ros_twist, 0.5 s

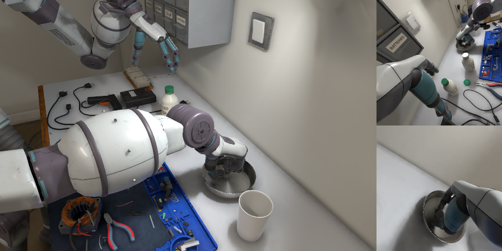R 830 70 20, 3 2 -100, 76 64 3, 0, tips 24 46 133, 27 70 135, 9 56 81. L 509 320 214, 0 0 -100, -100 0 0, 119, tips 21 14 152, 30 -130 154, 6 -130 154. Camera 886 -472 560, -24 78 -57, 95 31 2

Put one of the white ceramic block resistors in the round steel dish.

right_twist: {linear: {x: 0.001, y: -0.001, z: -0.009}, angular: {x: 0.00, y: 0.00, z: 0.00}}
right_gripper: {position: 0.000}
right_thumb: {thumb_x: 0.000, thumb_y: 0.000, thumb_z: 0.000}
right_index: {index_x: 0.000, index_y: 0.000, index_z: 0.000}
right_middle: {middle_x: 0.000, middle_y: 0.000, middle_z: 0.000}
left_twist: {linear: {x: 0.000, y: 0.000, z: 0.000}, angular: {x: 0.00, y: 0.00, z: 0.00}}
left_gripper: {position: 0.119}
left_thumb: {thumb_x: 0.000, thumb_y: 0.000, thumb_z: 0.000}
left_index: {index_x: 0.000, index_y: 0.000, index_z: 0.000}
left_middle: {middle_x: 0.000, middle_y: 0.000, middle_z: 0.000}
